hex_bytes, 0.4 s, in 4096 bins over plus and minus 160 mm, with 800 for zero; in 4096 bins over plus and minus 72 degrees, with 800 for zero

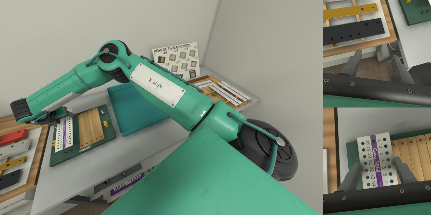R -522 458 357, -27 83 49, 87 -2 50, 67. L -595 413 -33, -5 79 61, 100 0 8, 60. Base. Head -39 46. Camera 1345, 0 72 69, 100 0 0

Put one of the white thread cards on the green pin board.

77B8038BF800800800789800800800800800800745800800800800800
